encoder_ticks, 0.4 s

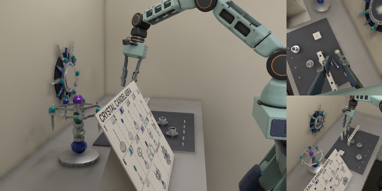R joints 18 47 -15 66 30 71 -121, 628 -203 990, 15 26 -95, 98 -16 11, 29. Torso joints 354. Base. Camera 338 1184 1268, 15 -96 -23, -99 -16 2
2256,2581,1877,2795,2394,2854,672,29,354,0,0,2048

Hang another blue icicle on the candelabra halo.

2268,2710,1828,2621,2302,2904,717,29,354,0,0,2048
